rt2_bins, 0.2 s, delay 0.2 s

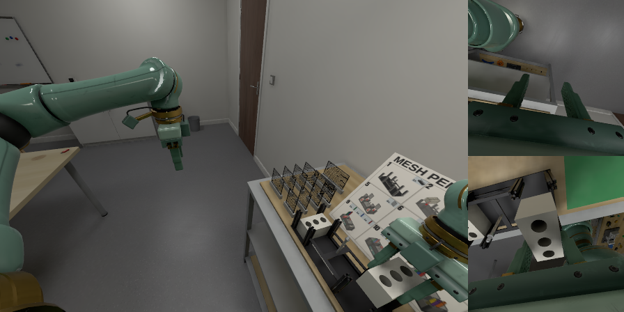R 384 -203 165, -20 22 -96, -77 -63 1, 46. L 432 332 280, -1 0 -100, 77 63 -1, 56. Base. Camera 151 35 545, 76 33 -56, 39 -92 0

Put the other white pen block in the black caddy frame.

0 128 129 116 128 128 128 171 128 128 128 128 128 128 125 128 128 128
